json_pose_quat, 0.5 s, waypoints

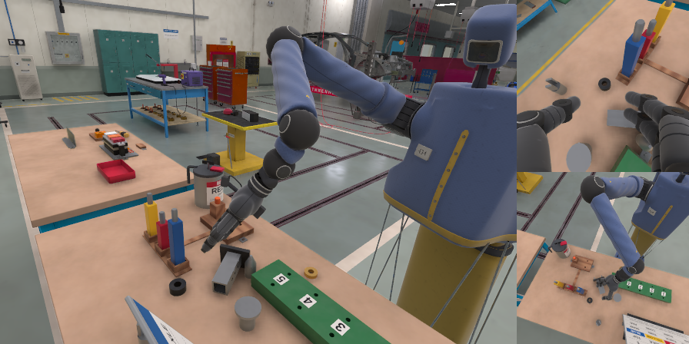R 889 -25 196, 53 -23 -82, -59 -79 -16, 72, tips 0 -48 176, 15 46 178, -15 47 178. Base. Camera 1048 606 657, -36 -85 -39, -93 38 5
{"arm": {"position": [0.889, -0.025, 0.196], "rotation": [0.019, 0.897, -0.322, 0.302], "gripper": 0.072, "thumb": [0.000, -0.048, 0.176], "index": [0.015, 0.046, 0.178], "middle": [-0.015, 0.047, 0.178]}, "base": [0.000, 0.000, 0.000]}

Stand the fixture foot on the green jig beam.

{"arm": {"position": [0.876, -0.035, 0.164], "rotation": [0.069, 0.779, -0.580, 0.228], "middle": [-0.015, 0.046, 0.178]}}
